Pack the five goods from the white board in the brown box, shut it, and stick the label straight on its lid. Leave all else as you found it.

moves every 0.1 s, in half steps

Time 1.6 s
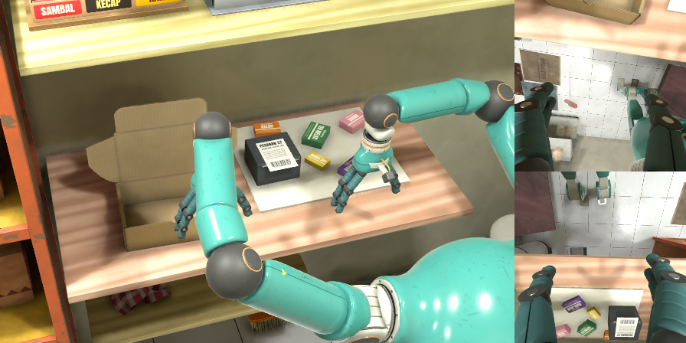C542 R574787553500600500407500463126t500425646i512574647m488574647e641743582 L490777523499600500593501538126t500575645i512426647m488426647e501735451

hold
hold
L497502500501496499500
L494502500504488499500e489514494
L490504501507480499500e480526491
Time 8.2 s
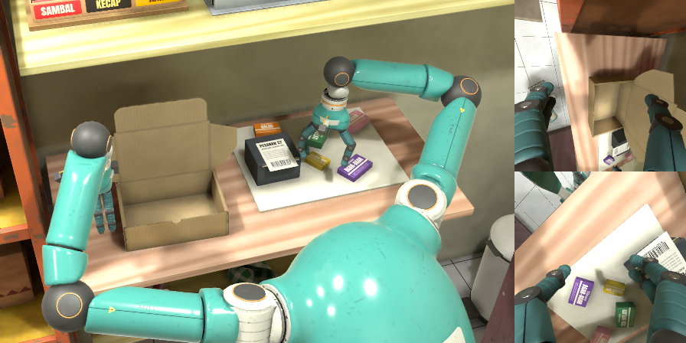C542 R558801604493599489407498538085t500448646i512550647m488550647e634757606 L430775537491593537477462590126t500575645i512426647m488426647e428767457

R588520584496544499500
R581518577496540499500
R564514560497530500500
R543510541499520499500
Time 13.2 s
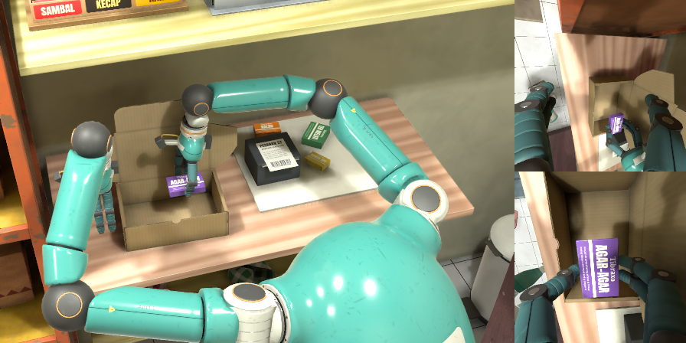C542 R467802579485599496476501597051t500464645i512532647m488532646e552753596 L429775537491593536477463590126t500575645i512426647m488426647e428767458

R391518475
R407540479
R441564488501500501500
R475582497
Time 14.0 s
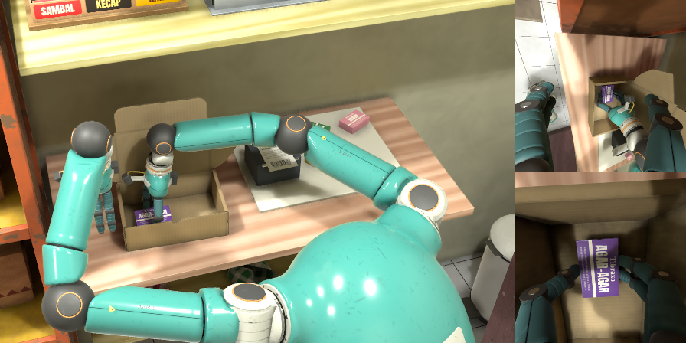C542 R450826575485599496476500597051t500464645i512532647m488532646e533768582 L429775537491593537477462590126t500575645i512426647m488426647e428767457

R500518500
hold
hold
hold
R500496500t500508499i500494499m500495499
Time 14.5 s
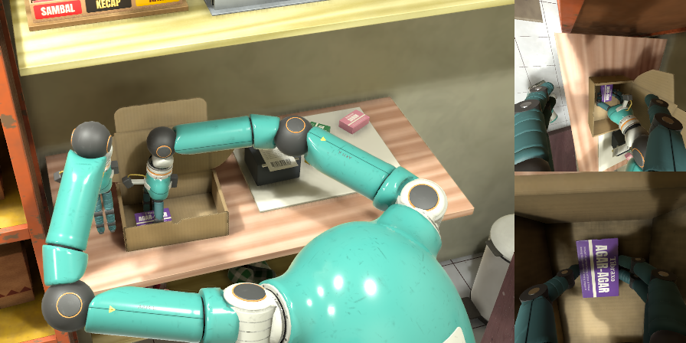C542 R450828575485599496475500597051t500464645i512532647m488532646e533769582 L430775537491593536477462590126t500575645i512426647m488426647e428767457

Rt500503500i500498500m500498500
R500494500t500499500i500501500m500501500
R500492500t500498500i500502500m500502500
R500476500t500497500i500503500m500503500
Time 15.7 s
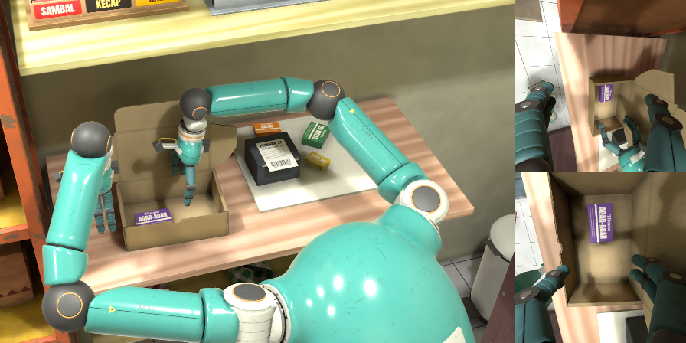C542 R473803578484599497475499597089t500446646i512552647m488553647e553753597 L430775537491593537477462590126t500575645i512426647m488426647e428767457

R629502517e615488563
R633502518e621488552
R630502518e621492541
R627502524499498499500e627500532
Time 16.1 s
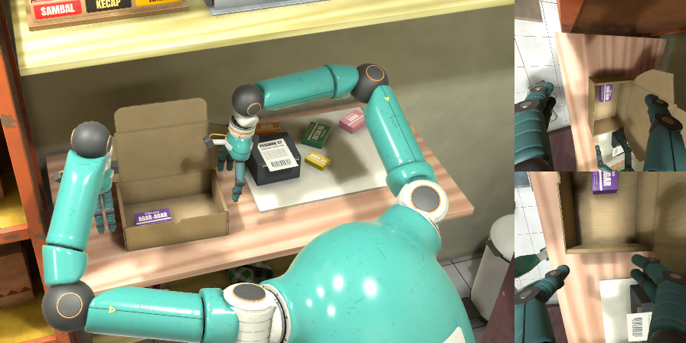C542 R501803582484599497475499597090t500446646i512553647m488553647e580750609 L430775537491593537477462590126t500575645i512426647m488426647e428767457

R627502535499494499500e630510524
R614504556497484500500e627520515
R601504580496474501500e620526505
R582504598496464501500e598530500
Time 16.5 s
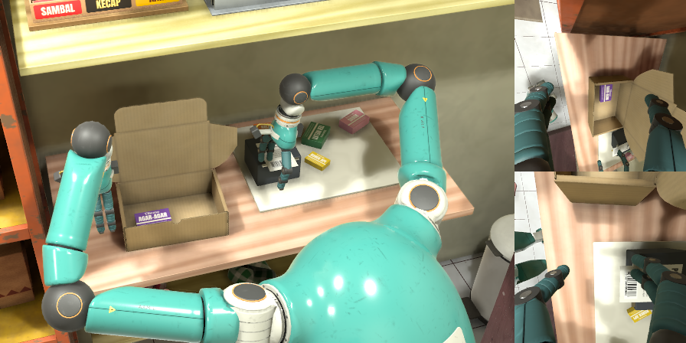C542 R526803594483598493464500593090t500446646i512553647m488553647e608754613 L430775537491593537477462590126t500575645i512426647m488426647e428767457

R565504612496458501500e571530498
R554504621494454503500e544526499
R552504625496452504500e525520500
R553504622497452503500
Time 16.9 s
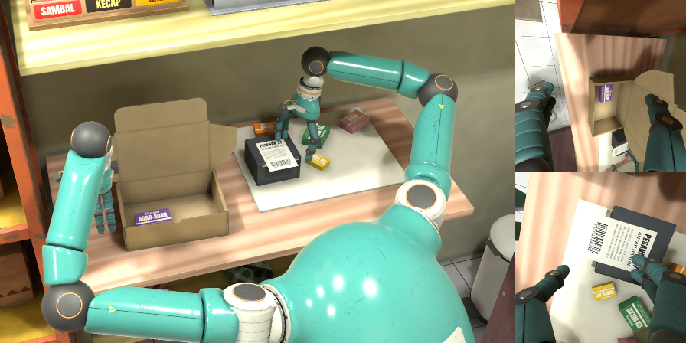C542 R539804620484597483435502576090t500446646i512553647m488553647e620760613 L429775537491593537477462590126t500575645i512426647m488426647e428767457

R553506619497452503500
R550506616497454506500
R547504614497456506500
R537504589499464501500
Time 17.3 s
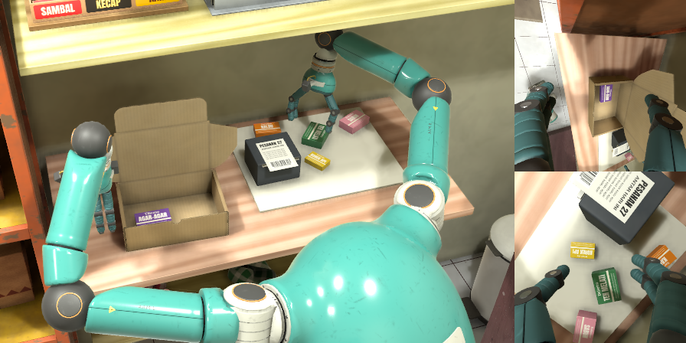C542 R551804646486596475413500550090t500446645i512553647m488553647e615764615 L430775537491593536477462590126t500575645i512426647m488426647e428767457

R525502562500474500500
R512500535501484501500
hold
R499500501501500499500
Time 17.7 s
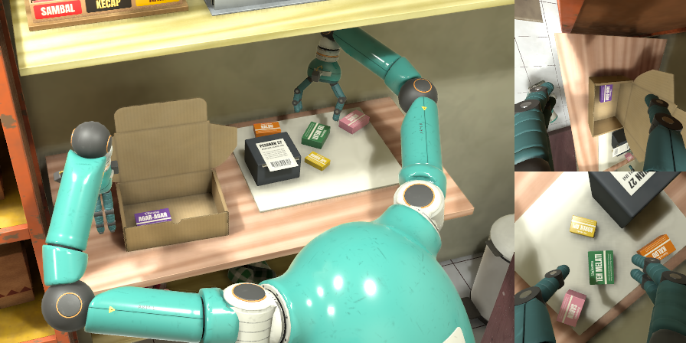C542 R554805655488595473408500538090t500446646i512553647m488553647e609765616 L429775537491593536477462590126t500575645i512426647m488426647e428767457

hold
R500502500t500505500i500498500m500498500
R501518504t500507500i500496500m500495500
R504540510e506510500
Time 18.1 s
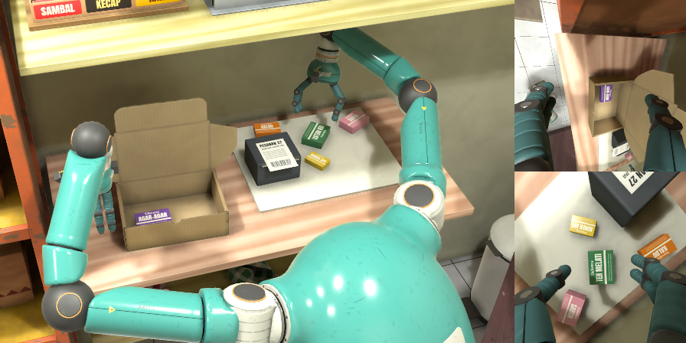C542 R554806655489596473408500538084t500450645i512551647m488551647e609766616 L429775537491593536477462590126t500575645i512426647m488426647e428767457

R504554513500498500500t500502500i500496500m500495500e504516501
R504560513i500496500m500495500e503520503
R503558509t500501500i500496500m500495500
R504552504t500502500i500496500m500495500
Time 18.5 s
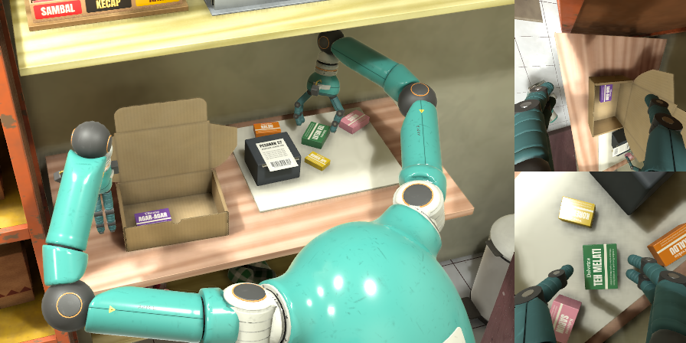C542 R555819657489596473407500538077t500452646i512547647m488545647e610770617 L430775537491593536477462590126t500575645i512426647m488426647e428767457

R501542501t500503500i500496500m500495500
R500534500t500503500i500495500m500495500
R500522500t500503500i500495500m500495500
Rt500504500i500495500m500495500
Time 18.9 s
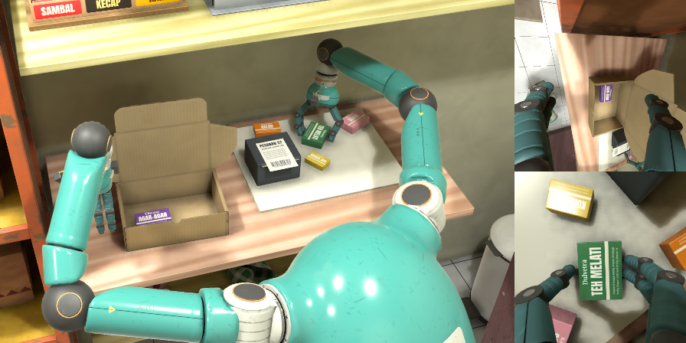C542 R555826658489596473407500538068t500455646i512542647m488540646e610773617 L430775537491593536477462590126t500575645i512426647m488426647e428767457

Rt500505500i500495500m500495500
Rt500505500i500495500m500495500
Rt500505500i500495500m500495500
Rt500505500i500495500m500495500
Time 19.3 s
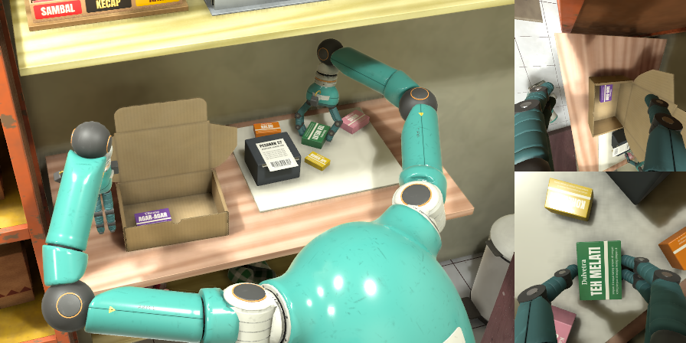C542 R555826658489596473407499538059t500461646i512536647m488537646e611773617 L429775537491593536477462590126t500575645i512426647m488426647e428767457

Rt500505500i500495500m500495500
Rt500499500i500500499m500495500
Rt500501499i500499499m500499500
Rt500505499i500496499m500498500
Rt500509499i500494500m500496500
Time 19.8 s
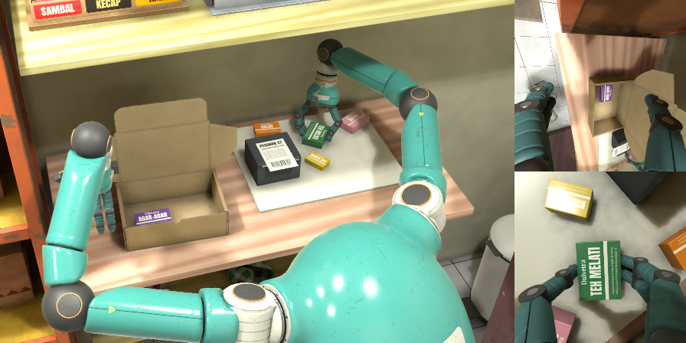C542 R555826658489596473407499538056t500462645i512535646m488535646e611773617 L429775537491593536477462590126t500575645i512426647m488426647e428767457

R500482500t500510499i500492499m500493499
R500454500
R497422497t500509499i500491499m500493499
R494400491
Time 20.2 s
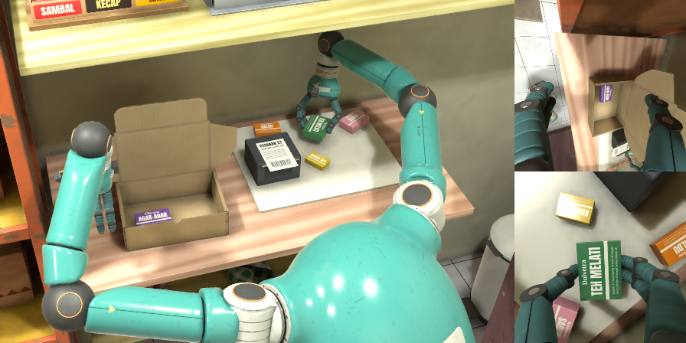C542 R555817658489596473407500538054t500464645i512534647m488535646e609770617 L430775537491593536477462590126t500575645i512426647m488426647e428767457

R479410467500506500500e502460490
R461438437500514500500e520468489
R447468412500520500500e526478492
R436490395500524500500e524488493
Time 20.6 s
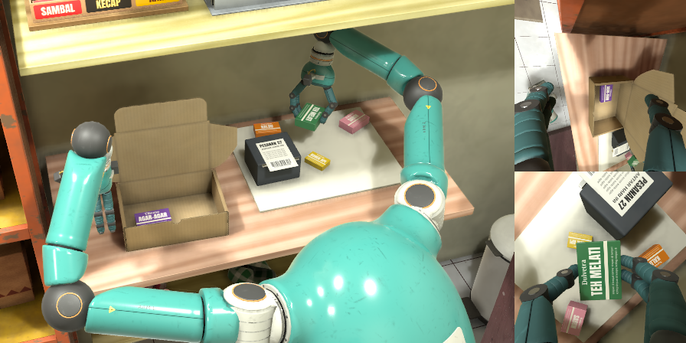C542 R548803645487596475411500546054t500463645i512534647m488534646e612763615 L430775537491593536477463590126t500575645i512426647m488426647e428767457

R430496386499524501500e514488494
R430498386499524501500
R430500386499524501500
R429498388499524501500
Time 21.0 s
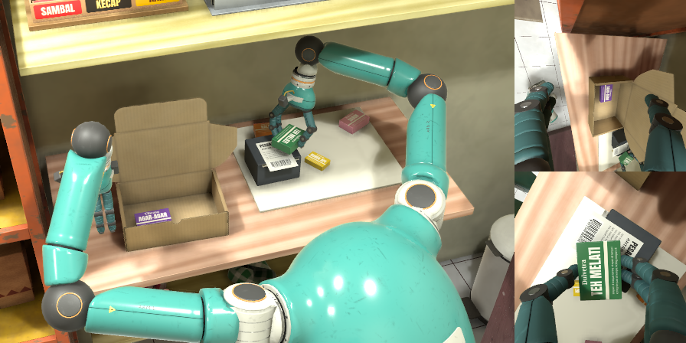C542 R533802620483596478421500561054t500463645i512534647m488534646e613761614 L430775537491593536477462590126t500575645i512426647m488426647e428767457

R429500388499524501500e465486501
R429498388499526501500e455480500
R425500392499526501500e438482499
R415500399499526501500e419480495
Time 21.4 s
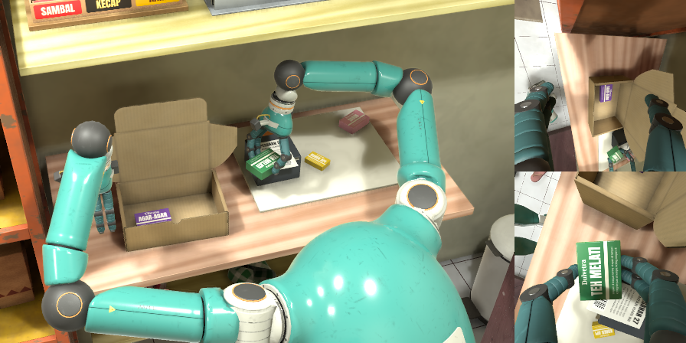C542 R516802595479596482434500575054t500463645i512534647m488534646e602757614 L430775537491593536477462590126t500575645i512426647m488426647e428767457

R400500418499526501500e401478488
R387498437499526501500e388484480
R379500456499526501500e384486471
R372502472499526501500
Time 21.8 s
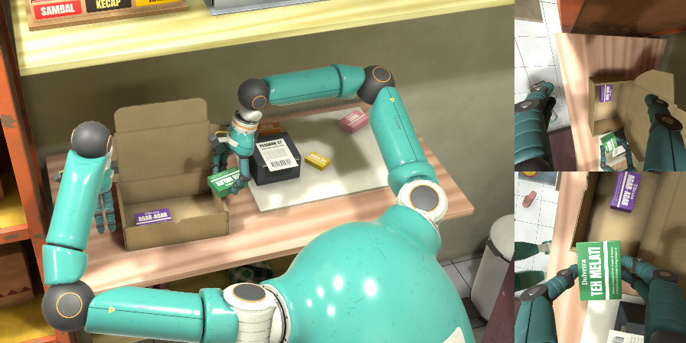C542 R492802580475596485450501587054t500463645i512534647m488534646e578753610 L430775537491593536477463590126t500575645i512426647m488426647e428767458

R370500482501524501500
R369500483501524501500
R373504485500524503500
R383510486500522503500
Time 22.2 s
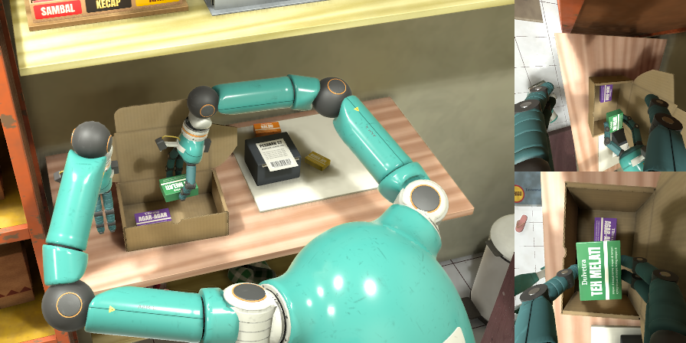C542 R463802576473596490467501594054t500463645i512534647m488534646e552754596 L429775537491593536477463590126t500575645i512426647m488426647e428767458

R414534492501516501500e426522441
R451564498501510501500e461528471
R480574503
R496568504
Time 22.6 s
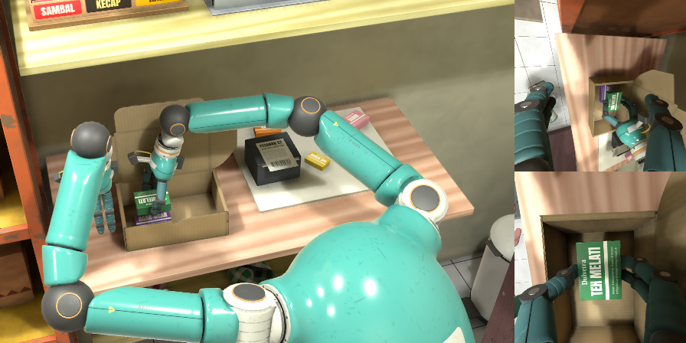C542 R450814575472596493475500597054t500463645i512534647m488534646e540761588 L429775537491593536477463590126t500575645i512426647m488426647e428767457

R500552500
R500534500
R500516500
R501506501
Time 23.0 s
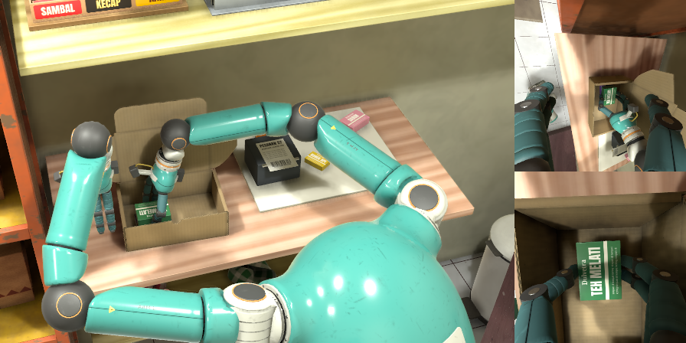C542 R450822575472596493475500597054t500463645i512534647m488534646e540765590 L429775537491593536477462590126t500575645i512426647m488426647e428767457

hold
hold
R500498500t500508499i500493499m500494499
R500496500t500503500i500497500m500498500
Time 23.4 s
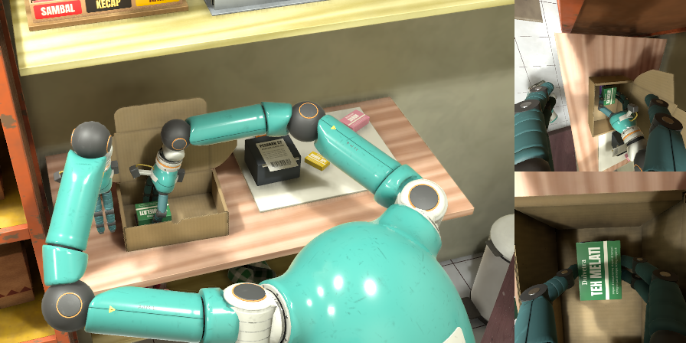C542 R450822575472596493475500597054t500463646i512534647m488534646e540765590 L429775537491593536477462590126t500575645i512426647m488426647e428767457

R500494500t500499500i500501500m500501500
R500490500t500498500i500502500m500502500
R500474500t500497500i500503500m500503500
R501452501t500496500i500504500m500504500
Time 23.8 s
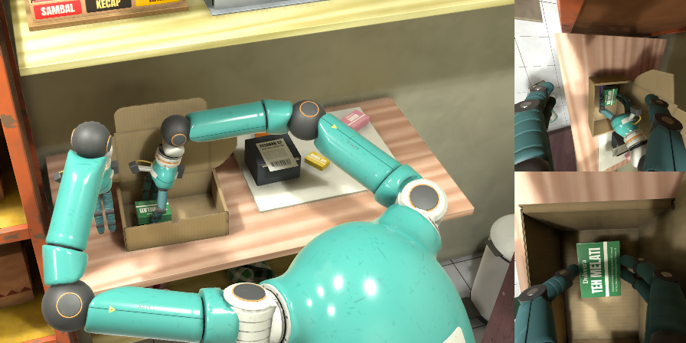C542 R450818575472596493475500597059t500460646i512537647m488537646e540764590 L429775537491593536477462590126t500575645i512426647m488426647e428767457

R511428503t500491500i500511500m500510500
R530416507t500489500i500513500m500513500e527450507
R566438516e562450537
R603470525
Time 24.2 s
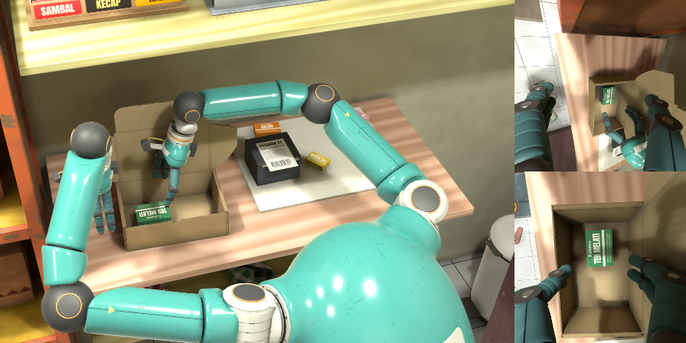C542 R461803577471596493475500597082t500450646i512549647m488549647e548754593 L429775537491593537477462590126t500575645i512426647m488426647e428767458

R623490531
R628500531
R628500531e624490552
R628500531e625492539
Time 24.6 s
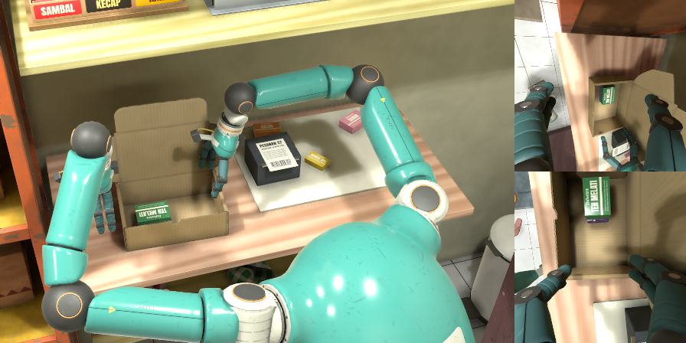C542 R489803584471595493475499597084t500449646i512550647m488550647e574751608 L429775537491593537477462590126t500575645i512426647m488426647e428767457

R630502532e627498530
R631502537
R624502547500496497500
R618502558501494493500
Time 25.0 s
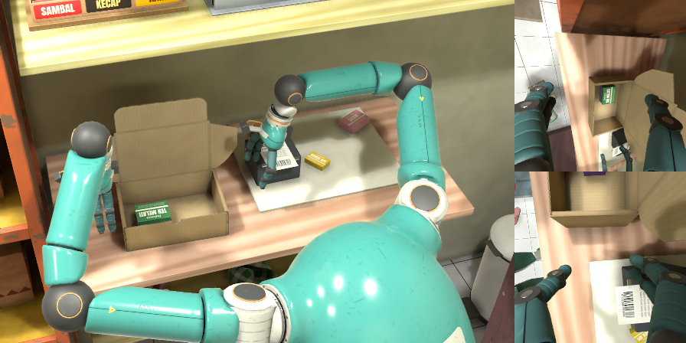C542 R517803593472596493473499596084t500449646i512550647m488550647e603752613 L430775537491593537477462590126t500575645i512426647m488426647e428767457

R610500575503490492500
R598502589504484490500e586516488
R588504598504482490500e565512487
R580502604506480489500e545510489
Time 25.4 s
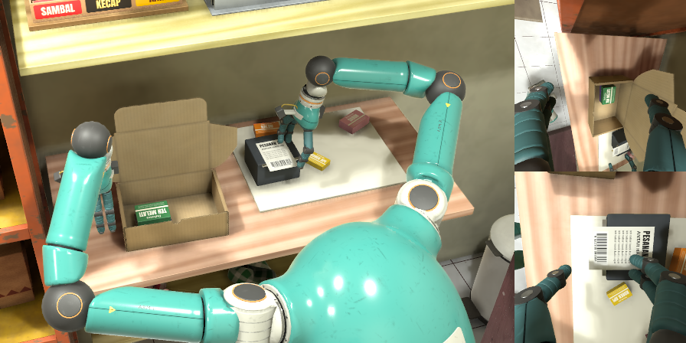C542 R538803613479597493462498593084t500449646i512550647m488550647e623756610 L430775537491593537477462590126t500575645i512426647m488426647e428767457

R580502607507480487500e534510492
R580504607507480487500e526512495
R578504605506478489500e516506496
R578502605506478489500
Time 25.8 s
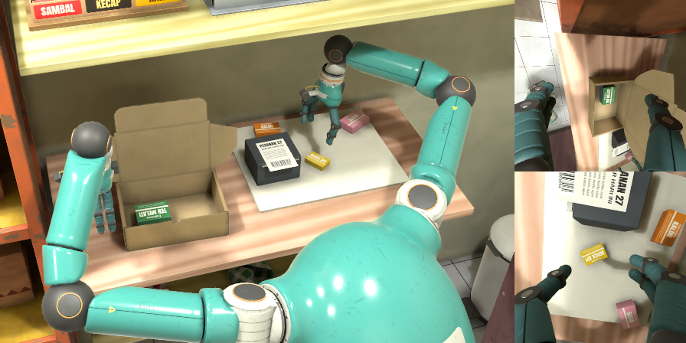C542 R556804637487599494448498585084t500449646i512550647m488550647e629758609 L430775537491593536477462590126t500575645i512426647m488426647e428767457

R577500607507480487500
R578504605507480487500
R577502604509478489500
R573502600507480490500
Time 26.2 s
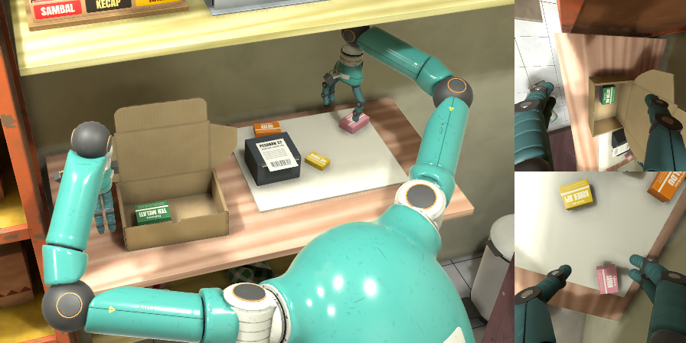C542 R574804661496600498435499576084t500449646i512550647m488550646e628760610 L430775537491593536477462590126t500575645i512426647m488426647e428767457

R557502581506484492500
R540500558506488492500
R521500530
hold
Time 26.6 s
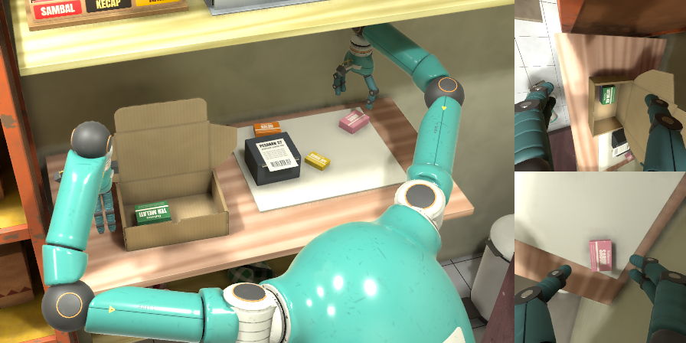C542 R581804671500600500430500571084t500449646i512550647m488550646e623761612 L429775537491593536477462590126t500575645i512426647m488426647e428767457

R499500501
hold
R499504501t500505500i500497500m500496500
R503522503t500506500i500496500m500495500e504500499
R508544506m500495500e510508499
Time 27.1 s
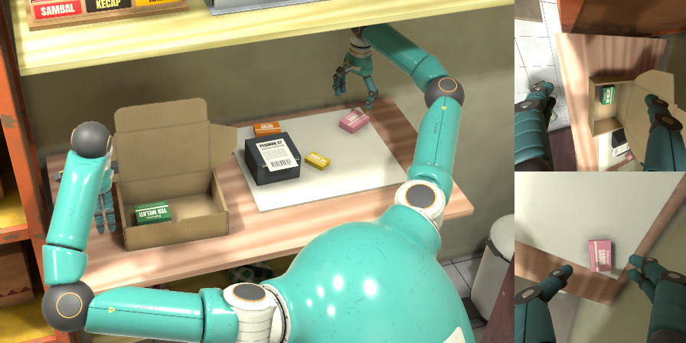C542 R582806671500600500430500571078t500452646i512548647m488547646e624761612 L429775537491593536477462590126t500575645i512426647m488426647e428767457

R510558507i500496500m500495500e513514499
R510566507i500496500m500495500
R507560504i500496500m500495500
R504550501t500502500i500495500m500495500
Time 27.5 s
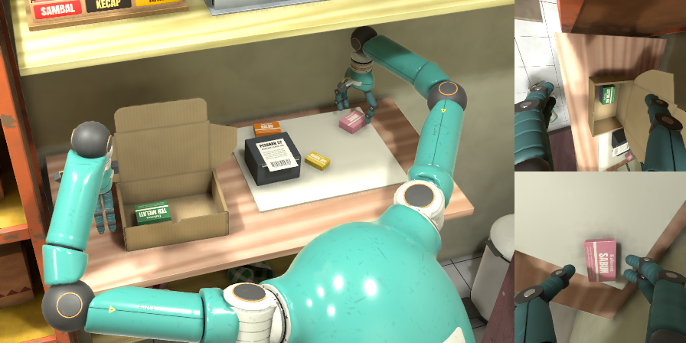C542 R584820673500600500430500571071t500455646i512544647m488542646e626765612 L430775537491593536477462590126t500575645i512426647m488426647e428767458

R501542501t500503500i500495500m500495500
R500534500t500504500i500495500m500495500
R500520500t500505500i500495500m500495500
R500506500t500505500i500495500m500495500
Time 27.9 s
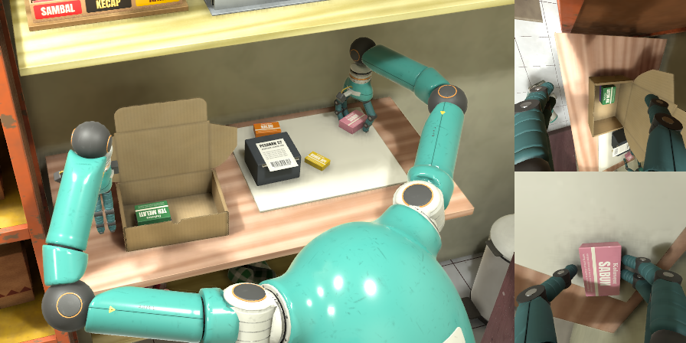C542 R584827673500600500430500571062t500459646i512538647m488536647e627767613 L430775537491593536477462590126t500575645i512426647m488426647e428767457

Rt500505500i500495500m500495500
Rt500505500i500495500m500495500
Rt500505500i500495500m500495500
Rt500505500i500494500m500495500
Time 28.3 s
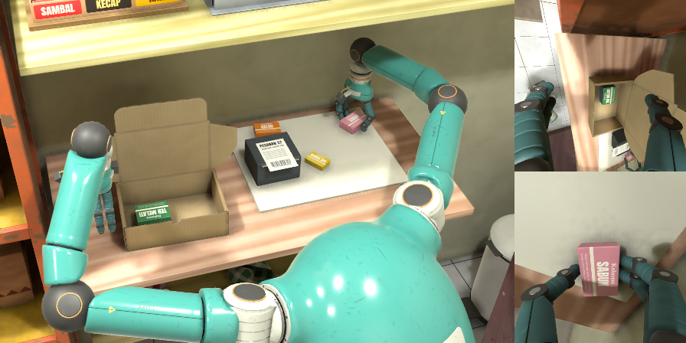C542 R584827673500600500430500572051t500464646i512533647m488531647e627767612 L429775537491593536477462590126t500575645i512426647m488426647e428767457

Rt500505500i500494500m500495500
Rt500500499i500494500m500501500
Rt500503499i500498499m500498499
Rt500507499i500496499m500495499
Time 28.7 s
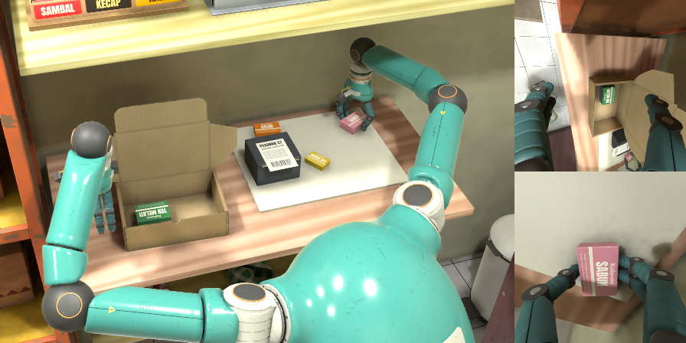C542 R584827673500600500430500572049t500465646i512530647m488530647e627767612 L429775537491593536477462590126t500575645i512426647m488426647e428767457

Rt500511498i500494498m500493498
Rm500493499
R500496500t500510498i500493499
R500474500m500493499
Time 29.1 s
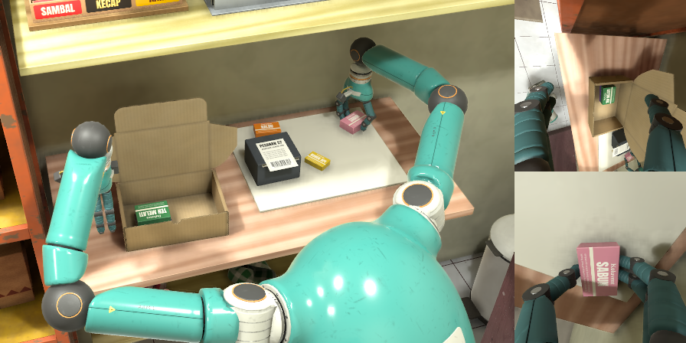C542 R584826673500600500430500572046t500467645i512530647m488530647e627767612 L430775537491593536477462590126t500575645i512426647m488426647e428767457

R500448500
R499418499
R492400491
R472412469500504500500e493466493
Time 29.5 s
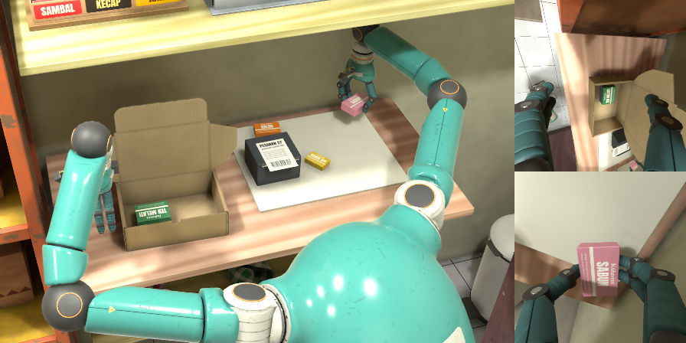C542 R582808671500600500430500572046t500467645i512530647m488530647e625763612 L430775537491593536477462590126t500575645i512426647m488426647e428767458

R450436443500508500500
R433466420500510500500
R422490406500512500500
R418498402499514501500
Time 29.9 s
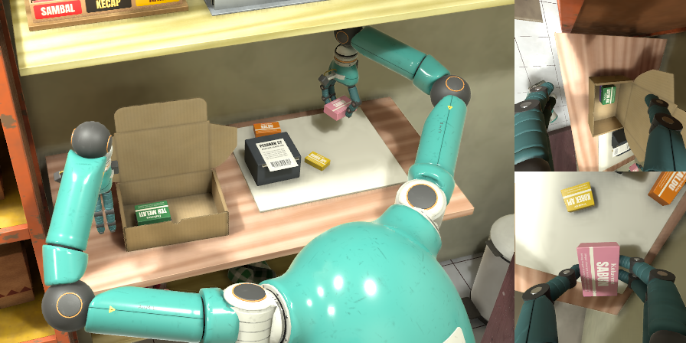C542 R567802653500600501436500577046t500467645i512530647m488530647e626759610 L430775537491593536477463590126t500575645i512426647m488426647e428767457

R416500400499514501500e484488501
R416500400499514501500e473484504
R415500399499512501500e462484507
R416500400499512501500
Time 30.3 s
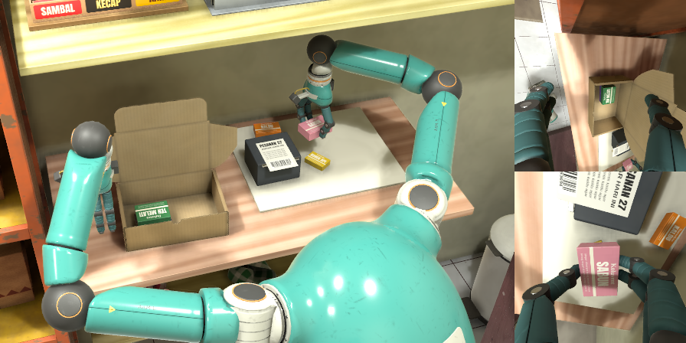C542 R549802631500600501444500583046t500467645i512530647m488530647e621756611 L430775537491593536477462590126t500575645i512426647m488426647e428767457

R416500400499514501500
R416498400499514501500
R418500399499514501500e428482504
R419500400499514501500e419478498
